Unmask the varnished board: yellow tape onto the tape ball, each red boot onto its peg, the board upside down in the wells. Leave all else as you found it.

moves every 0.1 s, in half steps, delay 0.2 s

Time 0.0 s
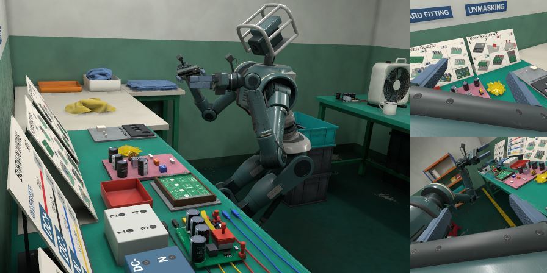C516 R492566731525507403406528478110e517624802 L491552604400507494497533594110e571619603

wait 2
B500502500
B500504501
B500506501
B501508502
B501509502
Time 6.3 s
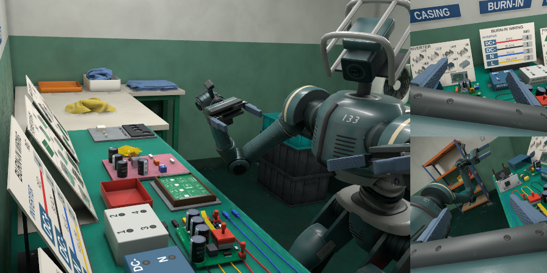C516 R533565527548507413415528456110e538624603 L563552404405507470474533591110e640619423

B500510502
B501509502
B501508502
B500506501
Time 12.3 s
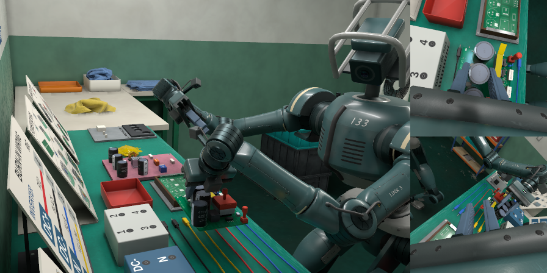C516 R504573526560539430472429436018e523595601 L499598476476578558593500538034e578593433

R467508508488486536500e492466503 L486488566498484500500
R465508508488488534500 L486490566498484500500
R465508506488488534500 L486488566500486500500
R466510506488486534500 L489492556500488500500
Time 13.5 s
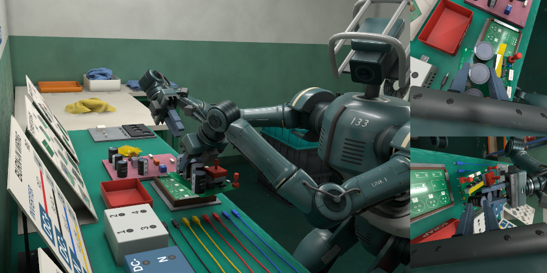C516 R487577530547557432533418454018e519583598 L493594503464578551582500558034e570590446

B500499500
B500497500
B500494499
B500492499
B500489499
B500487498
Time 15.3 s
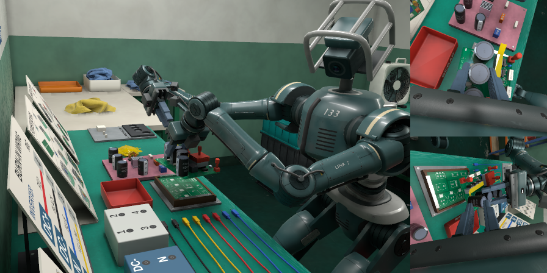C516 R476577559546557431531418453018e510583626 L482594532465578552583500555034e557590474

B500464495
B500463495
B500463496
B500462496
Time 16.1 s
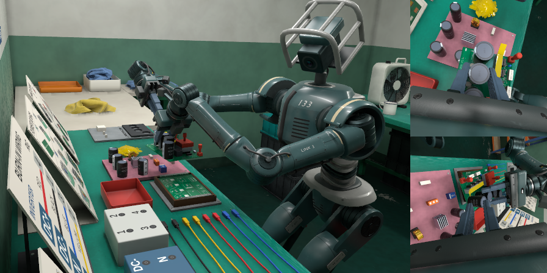C516 R465577592544557430530418452018e501583658 L470594565466578553585500553034e544590505

B500460495
B500459495
B500459495
B499460495
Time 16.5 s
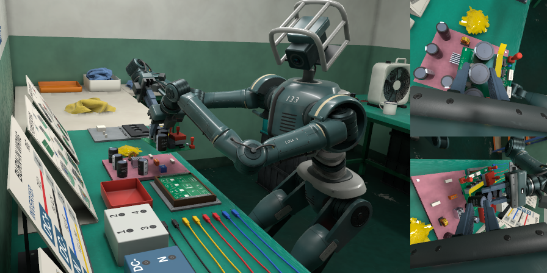C516 R459577611543557429529418452018e496583677 L464594584467578554585500552034e537590522

B499461495
B500461495
B500462496
B500463496
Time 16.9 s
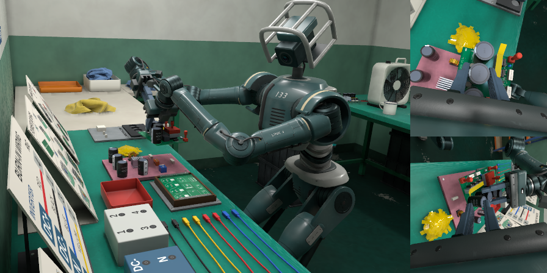C516 R454577630541557429529418451018e492583695 L458594603468578554586500551034e530590540

B500463496
B500464495
B500466495
B500468496
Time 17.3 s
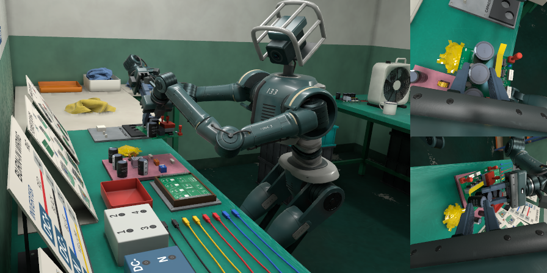C516 R449577647541557428528418451018e487583712 L452594620469578554587500550034e523590556

B500469497
B499470497
B499471496
B500473496
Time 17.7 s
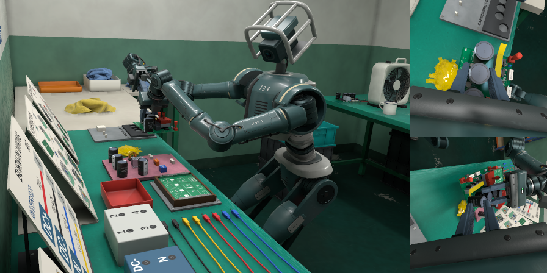C516 R444577662540557428527418450018e484583726 L448594635469578555587500548034e518590571

B500476497
B500478498
B500480498
B500481498
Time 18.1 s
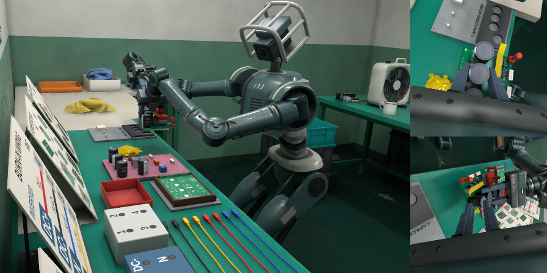C516 R441577675539556427527417450018e482583739 L444594648470578555588500547034e514590583

B500483498
B500486498
B500488498
B500491499
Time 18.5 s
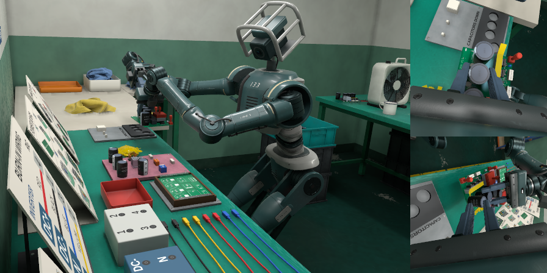C516 R439577684538557427526417450018e480583747 L442594657470578555588500547034e511590591

B500493499
B500495499
hold
hold
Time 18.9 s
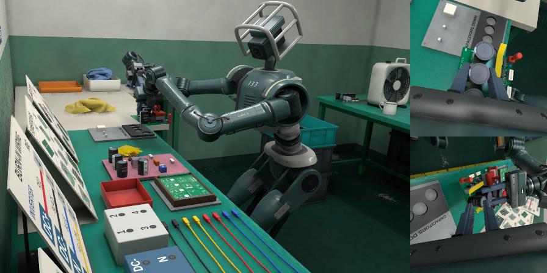C516 R438577689538556427526417450018e479583752 L441594662471578555588500547034e510590595

hold
hold
hold
R503514496 L505516495
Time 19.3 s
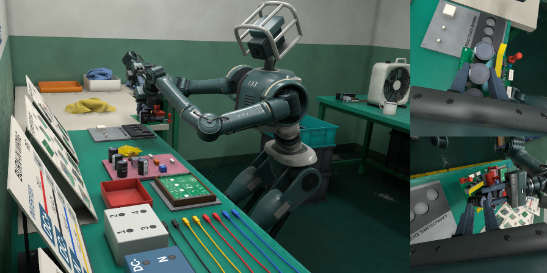C516 R438577689538557427526418450018e479583753 L441594662471578556589500547034e510590596

R505528493 L509538489
R505536491 L510554485
R507536491 L510558483
R509540489 L510558487
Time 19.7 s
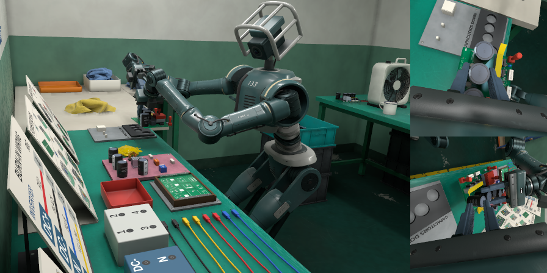C516 R438580688538557427526418450018e479585753 L442598661471578555589500547034e511593594

R509544489 L509556491
R509548489 L505552495
R509548489 L502546498
R509548489 L500534500
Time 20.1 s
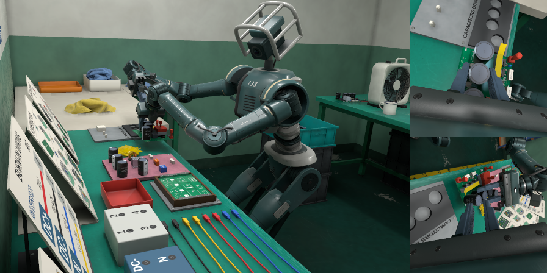C516 R440589686538557427526417450018e481590754 L444611658470578555588500547034e515601591

R506546487 L500522500
R507542489 L500512500
R507538489 L500508498
R507536491 L502506498
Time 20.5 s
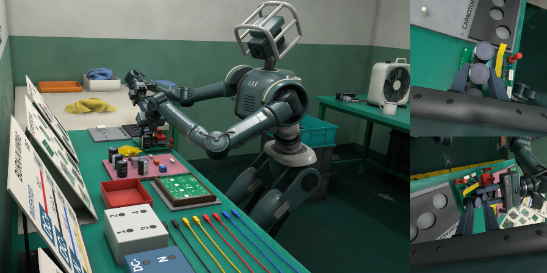C516 R441600684538556427526417450018e484596755 L444619658471578555589500547034e518605590

R507532491
R503518496 L502506500
hold
hold
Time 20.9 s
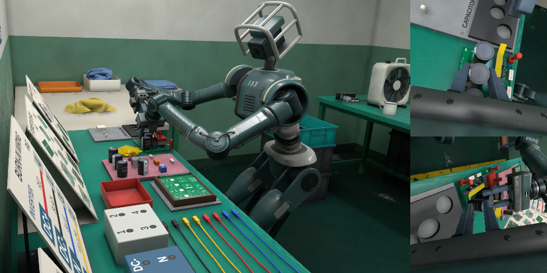C516 R443607681538556427526417450018e485600756 L443620658471578556588500547034e518606590

R505518491502502500500
R512538482
R515546476500500502500
R515540474500500502500
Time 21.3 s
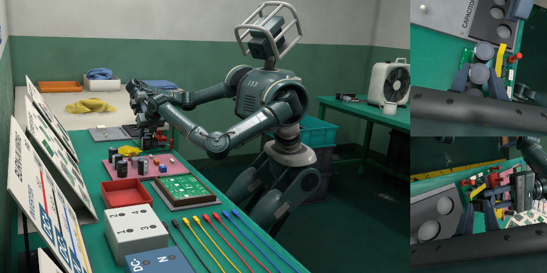C516 R443610681538557427526418450018e486601756 L443620658471578556588500547034e518606590

R513528476
R510518483
R506512487
R503508492
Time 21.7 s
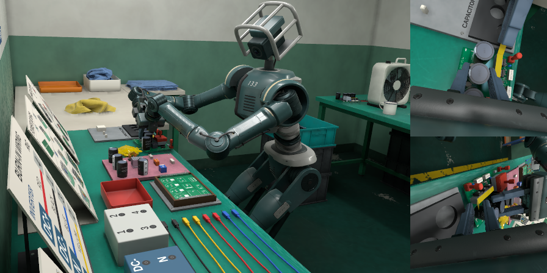C516 R446618675537557427527418449018e488605755 L443620658471578556588500547034e518606590

R502504496
hold
hold
R500498500500500500482
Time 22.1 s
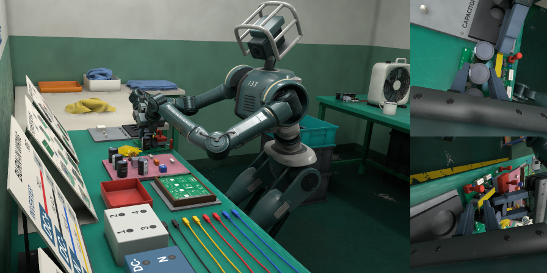C516 R447620673537557427526418449018e488606754 L443620658471578556588500547034e518606590

hold
hold
hold
hold
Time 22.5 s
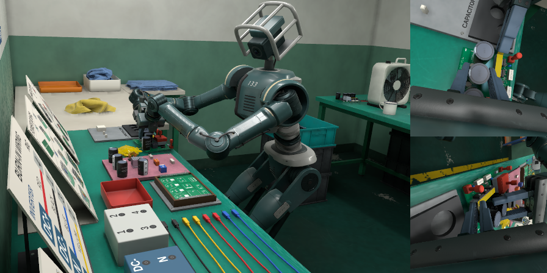C516 R447620673537557427526418449002e488606754 L443620658471578556588500547034e518606590

R500498500509500505500
R500494500519500510500
R502492498528500515500
R502490498532500516500
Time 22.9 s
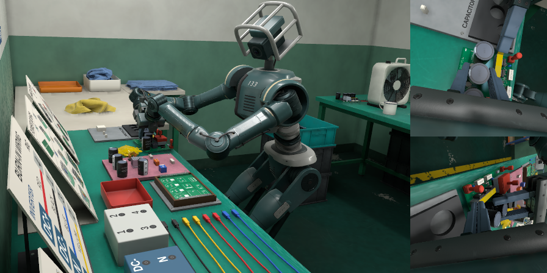C516 R447620673536562430529421445000e488606754 L443620658471578556588500547034e518606590

R502492496532500516500
R502492496532500516500
R502492496532500516500
R503492496532500514500
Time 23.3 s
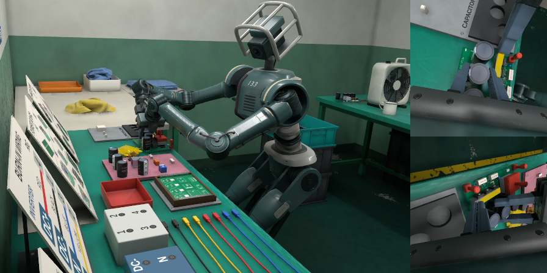C516 R448618673526580447537441429000e484599753 L443620658471578556588500547034e518606590

R503494494532500514500
R503494494532500516500
R503492494532500516500e480462470
R503488494530500513500e481452474
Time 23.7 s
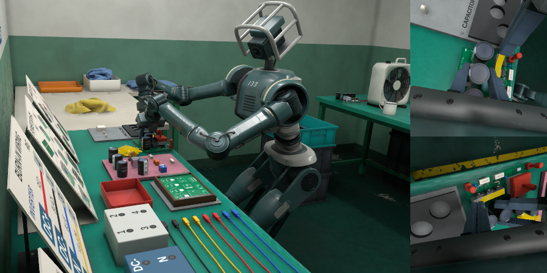C516 R448616672515594469543465417000e480593748 L443620658471578556588500547034e518606590

R505476491517500508500e486454484
R505460491e489454491 Le505510505
R503444492e492450497
R498450502496500497500e497456508
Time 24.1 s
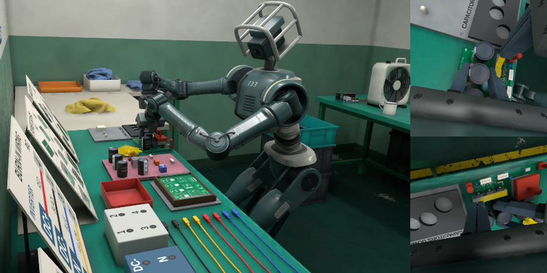C516 R449613671506599486545485412000e476584743 L444620658471577556589500546034e518606590

R492454515485500490500e503472524
R485460528474500485500e511496541
R484468530470500486500
R487476524474500489500
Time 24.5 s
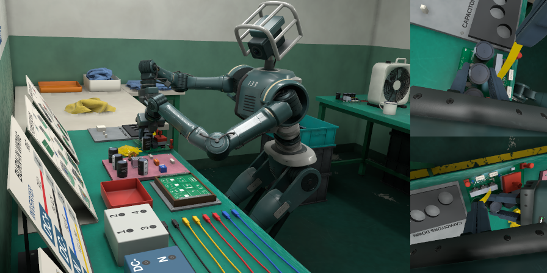C516 R448602672511597479544476414000e475575745 L444620658471578556588500547034e518607591

R494486513487500494500
R498496504
hold
R500502500500500500500
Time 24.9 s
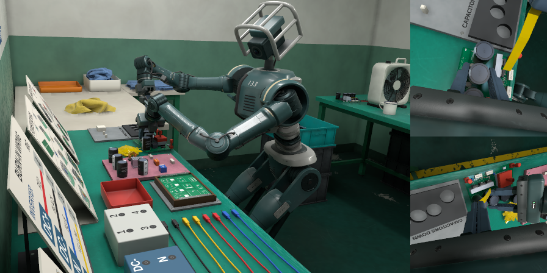C516 R446597676517592465542461418000e478577752 L444620658471578556588500547034e518607591

hold
R500500500 L502502500
L500500500500500500512
hold
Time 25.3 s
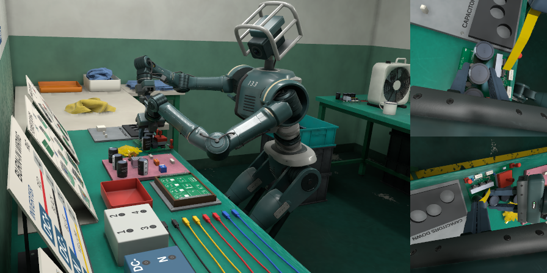C516 R446598676517592465542461418000e478577752 L444620658471578556588500547034e518607591

hold
hold
L502496500
L505474491
